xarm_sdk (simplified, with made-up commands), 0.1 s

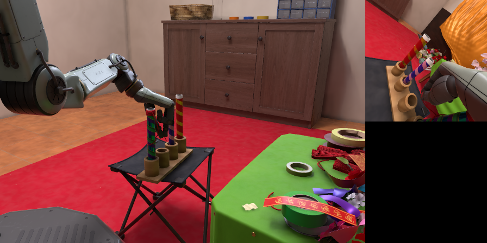R 391 367 422, 11 -14 -98, 99 7 10, 0, tips 20 50 149, 23 63 151, 8 54 76, -13 51 67. Camera 285 -566 765, 17 93 -31, 98 -18 0
arm.set_servo_cartesian([391.4, 366.6, 421.6, 174.3, 8.6, 92.9])
arm.set_gripper_position(0)
arm.move_thumb(19.6, 49.5, 149.2)
arm.move_index(23.0, 62.9, 150.6)
arm.move_middle(8.1, 54.1, 75.5)
arm.move_ring(-13.5, 51.3, 66.9)

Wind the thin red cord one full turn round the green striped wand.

arm.set_servo_cartesian([370.2, 382.8, 404.4, 169.6, 8.7, 93.7])
arm.move_thumb(20.9, 61.2, 145.5)
arm.move_index(24.6, 50.7, 146.8)
arm.move_ring(-13.4, 51.3, 66.8)
